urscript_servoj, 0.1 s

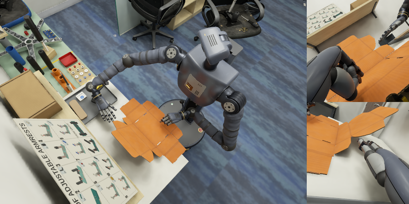R joints 46 49 -50 51 129 -84 -86, 532 -331 767, -12 44 -89, 29 87 39, 30, tips 56 104 74, 27 143 97, 4 153 102, -18 145 97, -40 123 85. L joints 12 32 -90 123 -76 -66 89, 325 -32 784, 71 -33 -62, -57 26 -78, 0, tips 21 -44 80, 17 -47 124, 6 -43 75, -10 -40 66, -22 -39 60. Torso joints 622. Base. Camera 763 205 2015, -36 -28 -89, -71 70 7
servoj([0.8084, 0.8613, -0.8672, 0.8935, 2.2435, -1.4659, -1.5070]) # right
rq_move(176) # right
set_thumb([0.056, 0.104, 0.074]) # right
set_index([0.027, 0.143, 0.097]) # right
set_middle([0.004, 0.153, 0.102]) # right
set_ring([-0.018, 0.145, 0.097]) # right
set_little([-0.040, 0.123, 0.085]) # right
servoj([0.2175, 0.5603, -1.5795, 2.1464, -1.3272, -1.1485, 1.5525]) # left
rq_move(255) # left
set_thumb([0.021, -0.044, 0.080]) # left
set_index([0.017, -0.047, 0.124]) # left
set_middle([0.006, -0.043, 0.075]) # left
set_ring([-0.010, -0.040, 0.066]) # left
set_little([-0.022, -0.039, 0.060]) # left
set_torso([0.622])
set_base([0.000, 0.000, 0.0000])

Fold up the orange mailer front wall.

servoj([0.7154, 1.0608, -0.8307, 1.2221, 2.2438, -1.3152, -1.4551]) # right
set_thumb([0.057, 0.104, 0.074]) # right
servoj([0.2045, 0.6673, -1.6820, 2.1021, -1.6231, -1.1345, 1.7940]) # left
set_thumb([0.021, -0.045, 0.080]) # left
set_index([0.017, -0.048, 0.124]) # left
set_ring([-0.010, -0.040, 0.067]) # left
set_base([0.000, 0.000, 0.0003])
